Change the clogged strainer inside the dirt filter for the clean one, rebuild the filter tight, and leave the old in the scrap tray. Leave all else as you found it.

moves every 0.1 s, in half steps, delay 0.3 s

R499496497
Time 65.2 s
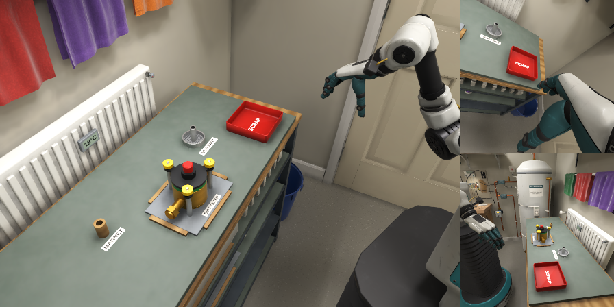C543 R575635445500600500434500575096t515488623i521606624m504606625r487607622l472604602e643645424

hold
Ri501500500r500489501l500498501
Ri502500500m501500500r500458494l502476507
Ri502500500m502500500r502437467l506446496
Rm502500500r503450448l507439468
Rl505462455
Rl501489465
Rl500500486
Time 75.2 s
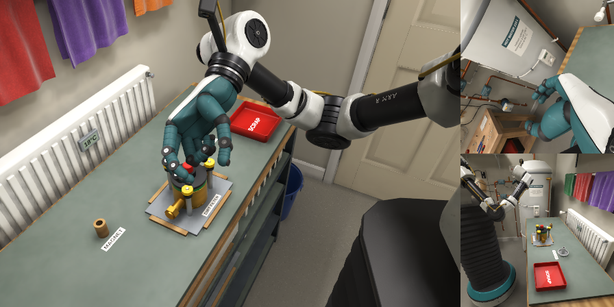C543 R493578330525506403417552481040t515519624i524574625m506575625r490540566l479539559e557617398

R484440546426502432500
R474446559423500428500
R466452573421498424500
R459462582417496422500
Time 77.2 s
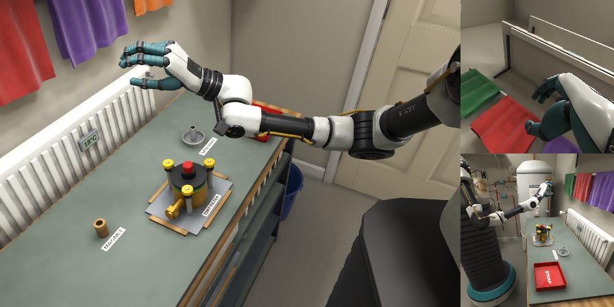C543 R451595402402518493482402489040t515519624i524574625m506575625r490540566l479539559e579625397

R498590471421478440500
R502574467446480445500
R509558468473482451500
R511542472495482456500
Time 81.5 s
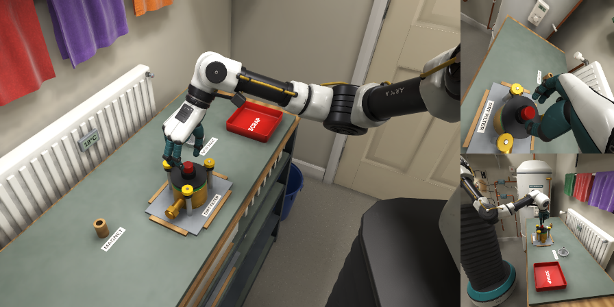C543 R475652404500600500432500427040t515519624i524574625m506575625r490540566l479539559e565614405

hold
hold
hold
R498496499
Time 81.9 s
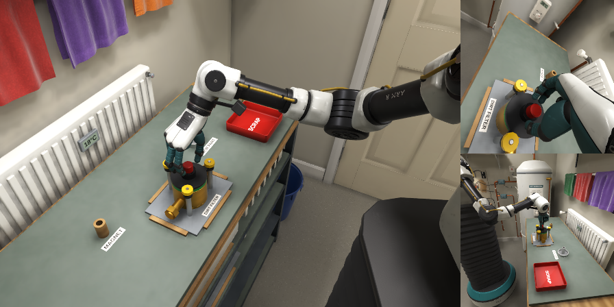C543 R475655404500600500432500427040t515519624i524574625m506575625r490540566l479539559e566616404

R497498501
R497500501
R500502500
hold
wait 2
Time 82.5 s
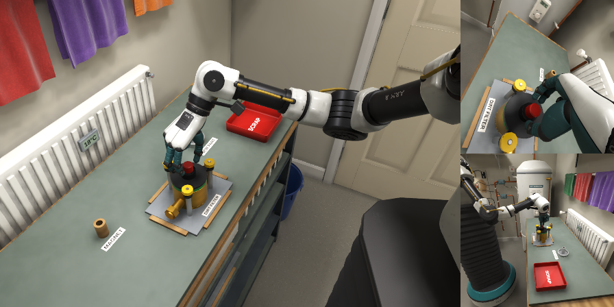C543 R474656405500600500432500427040t515519624i524574625m506575625r490540566l479539559e565616404

Rt500506500i500495500m500495500
Rt500512500i500489500m500489500
Ri500489500m500489500
Rt500502500i500499500m500499500r500500499
Rt501508498i499498499m500498499r500500498l500500499
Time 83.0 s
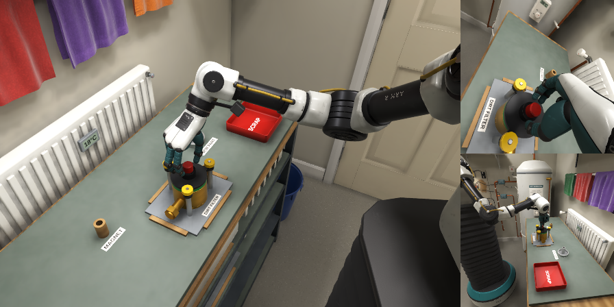C543 R474656405500600500432500427034t515522624i524571625m506572625r490540566l479539559e565616403

Rt502516495i499494498m500494497r500500497l500500497
Rt502519494i499491498m500491497r500500497
R502490497i499491497r500500497l501500497
R502482497t501517495i499489497m500491497r500500497
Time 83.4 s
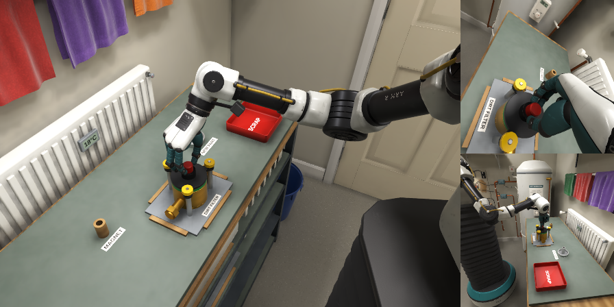C543 R474656405500600500432500427021t515530624i523566625m506566625r490540565l479539559e565616404

R501466498r500500497l500501498
R501452498t501518494r500500497l500500498
R502432497
R502420497r500501497l500501498
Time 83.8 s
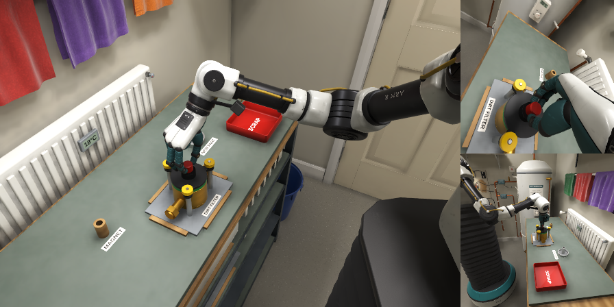C543 R474653405500600500432500427018t515531624i524564625m506564624r490540561l479540555e565615405

R500414496
R497418496
R482436488500504500500t502518494r499501499l500501499
R461458476499510502500
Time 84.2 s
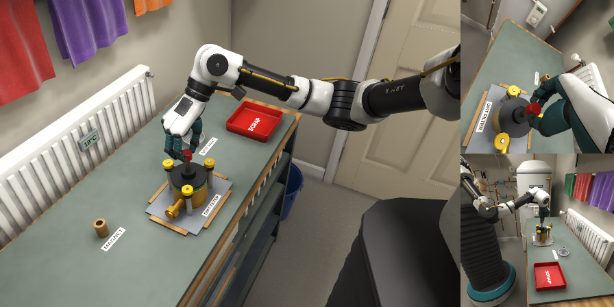C543 R475642405500600501432501427018t515531624i524564625m506564624r491541558l479540553e565610409

R432480458499518502500
R409496445500522500500r500501499l500500499
R394512435500524500500
R393522434500526500500
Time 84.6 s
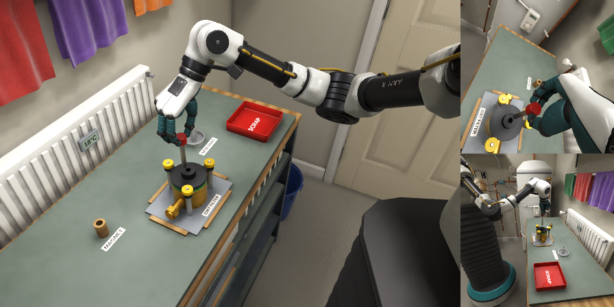C543 R469631402499600500429500430018t515531624i524564625m506564624r490542557l478542551e556610404

R394532435502526501500
R396538436502526501500
R397542438502526501500
R399544439502526501500
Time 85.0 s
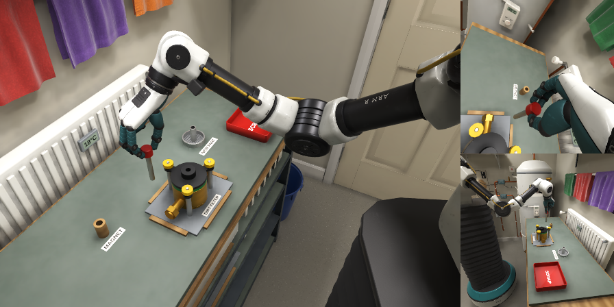C543 R449634390500600499418500443018t515531624i524564625m506564624r490542556l478542551e536614382

R418544450503520502500
R443542462503514502500
R471536482
R490526492501504503500
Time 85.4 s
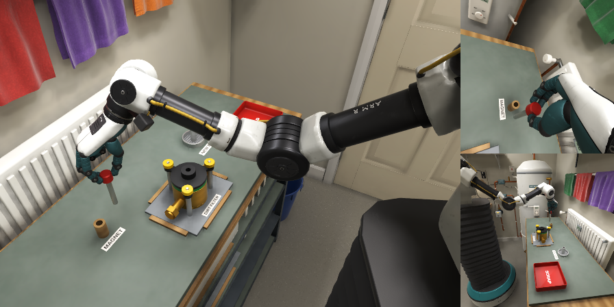C543 R429643378501600499409500458018t515531624i524564625m506564624r490542556l478542551e523607365

R502514501
R504504497
hold
Rt503518494i498490497r500501500
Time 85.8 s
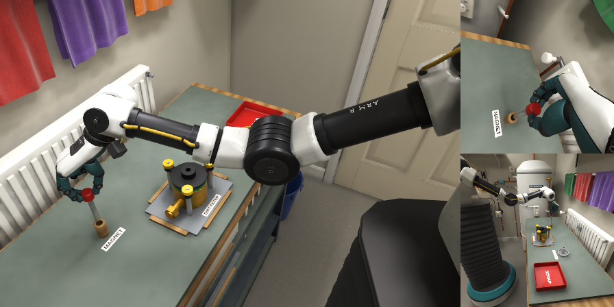C543 R423650375500600500408500462018t515531624i524564625m506564624r490542556l478542551e520605362

hold
hold
hold
R504494500
